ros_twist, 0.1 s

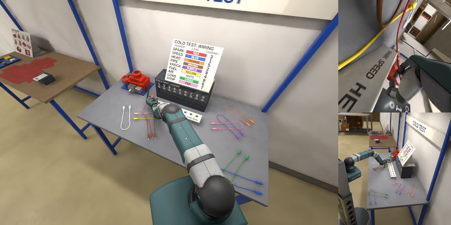R 870 62 76, 85 -50 -17, 52 86 4, 2, tips 19 33 107, 18 55 110, 6 45 63. Base. Head -15 49. Camera 16 153 856, 64 -17 -75, -26 -97 0

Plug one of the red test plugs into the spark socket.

twist: {linear: {x: 0.005, y: -0.001, z: -0.019}, angular: {x: 0.00, y: 0.00, z: 0.00}}
gripper: {position: 0.000}
thumb: {thumb_x: 0.000, thumb_y: 0.000, thumb_z: 0.000}
index: {index_x: 0.000, index_y: 0.000, index_z: 0.000}
middle: {middle_x: 0.000, middle_y: 0.000, middle_z: 0.000}
cmd_vel: {linear: {x: 0.000, y: 0.000}, angular: {z: 0.00}}
head: {pan: 0.00, tilt: 0.00}
